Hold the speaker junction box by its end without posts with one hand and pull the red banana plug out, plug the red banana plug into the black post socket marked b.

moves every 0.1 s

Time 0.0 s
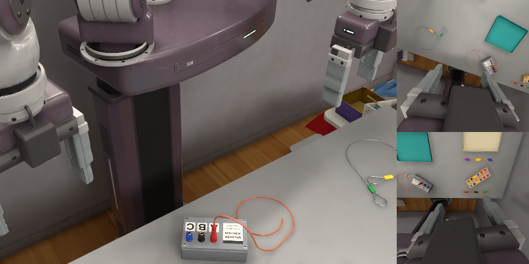C539 R455593335500600501429501429094e460500394 L559600399500600501429501430094e542503454

R500499502500500500460 L500499502
R501500503500500500460 L500501501499503498500
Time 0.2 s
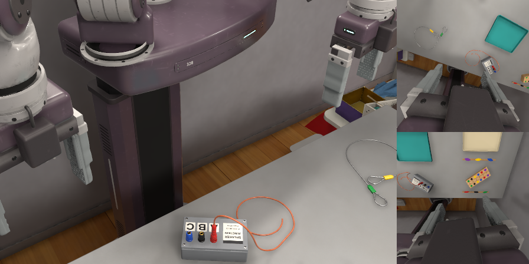C539 R456593335500600501429501429076e460500394 L559600399500600501429501430094e542503454

R503501505500499500460 L499503499499507495500
R505504508500499500474 L498506497498511492500
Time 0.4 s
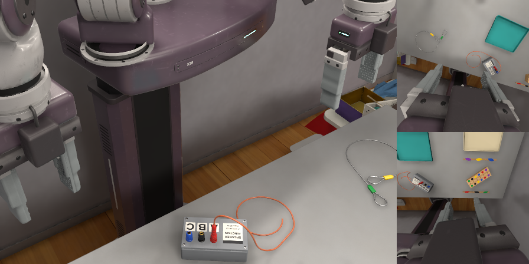C539 R456594336500600501430501429038e460500395 L559601398505600500424504435094e541504454

R508507512499499500500 L497509496497514491500
R510510515500499500500 L496512495497516490500
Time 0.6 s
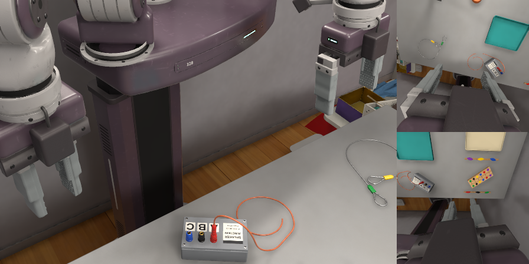C539 R458596339500600500430500428035e461500396 L558604397511599497418508443094e540504453

R511510516500498500500 L495513494497517490500
R512510516 L494513493497517491500
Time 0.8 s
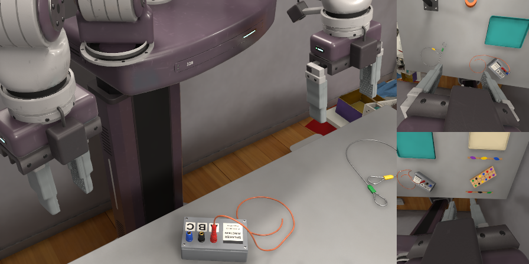C539 R461599342500600501431500427035e462500397 L557607396518598493412513454094e538505452

R512510516500498500500 L494513492496517492500
R511511516 L494513493496517493500
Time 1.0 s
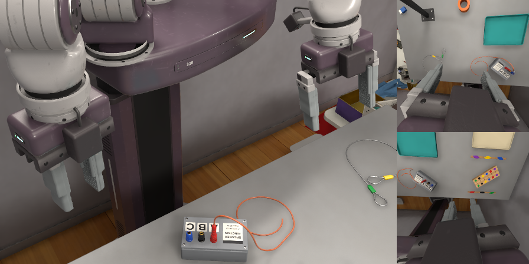C539 R463601345500600501432500427035e463499398 L556610393522597488408517465094e536506451

R511511516500498499500 L493514493496518494500
R511511516 L492514493496518494500
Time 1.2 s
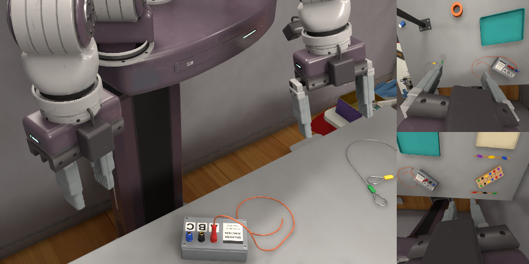C539 R465603347500600501433500426035e463499399 L555612392524596484405519474094e535507450

R512511516500499500500 L492513493496518495500
R512510516500499500500 L492513493496519497500
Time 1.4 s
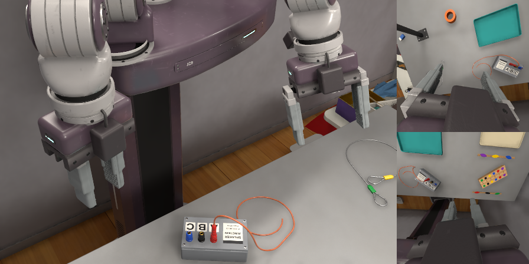C539 R468606351500600501434500425035e464499400 L552616390525594477403523490094e534508449

R512510516500498500500 L492514493496519498500
R512511516 L492514493496519499500
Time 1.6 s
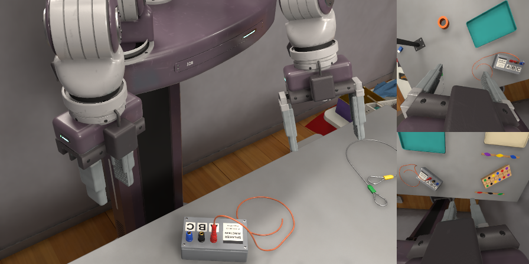C539 R470609354500600501435500424035e465500400 L551619388522593471403524503094e534510448

R512511515500498499500 L492513493496519500500
R511511515500498499500 L491513493497519502500
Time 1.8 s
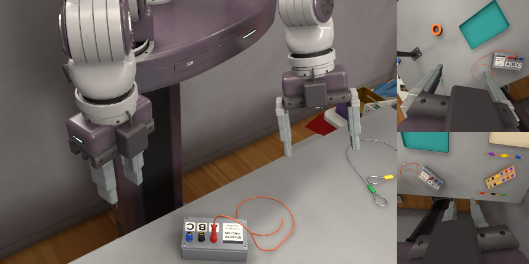C539 R473611357500600501436501423035e466500401 L549622386518592466404524516094e534512447

R511511515 L491514493497518503500
R512511515500499500500 L490514493496518504500
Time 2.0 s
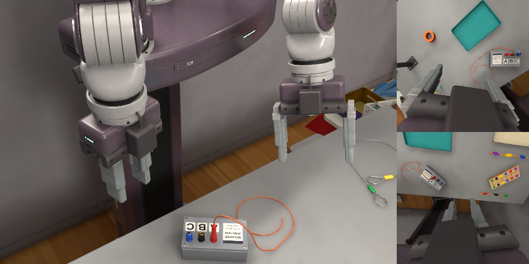C539 R475614360500600501436500423035e467500401 L546626384510592462407522529094e535513445

R512512515500498500500 L490513494496519505500
R513511515 L491513494497519506500
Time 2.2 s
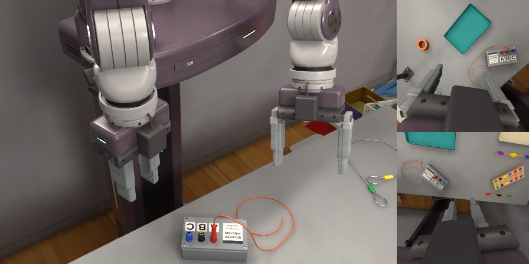C539 R478617363500600500437500422035e469501400 L544629383501591459411520541094e537515441

R512512515500499499500 L491514494498518506500
R512512514500498499500 L490515495498517507500
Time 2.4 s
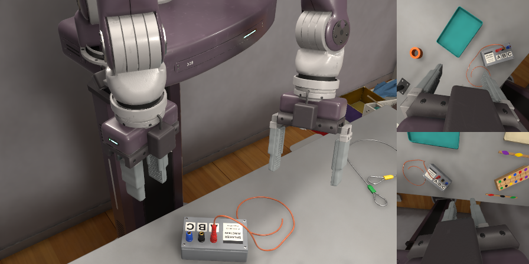C539 R480620366500600500438500422035e470502400 L542632381492591459417516553094e540516437

R512512514500498500500 L489514495498518508500
R512511515 L489513496498518508500
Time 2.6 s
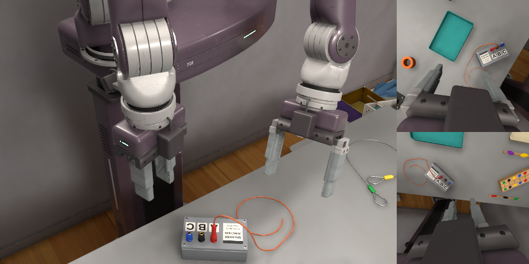C539 R483622368499600500439500421035e472503399 L539635380481590460424512563094e543520434

R512512515500499500500 L490513497498518508500
R512512514500498499500 L490514497498518507500
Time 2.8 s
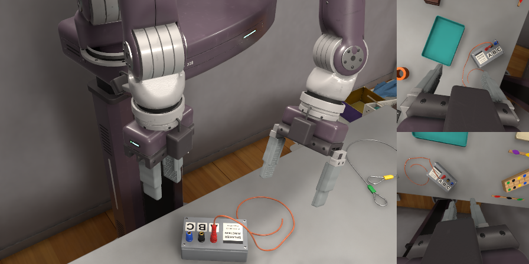C539 R485625371499600500440500420035e474504399 L537638379471588462432509573094e546524432

R512512514500498499500 L490514496499517507500
R512513513 L490514497499518507500
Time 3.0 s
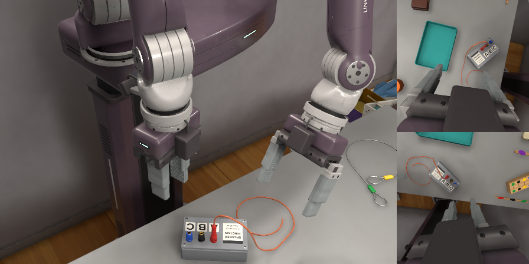C539 R488628374499600500441500420035e476506398 L535642378462586467442506581094e548528429

R513513513500498500500 L490514498499518506500
R513513512 L491514499499518505500
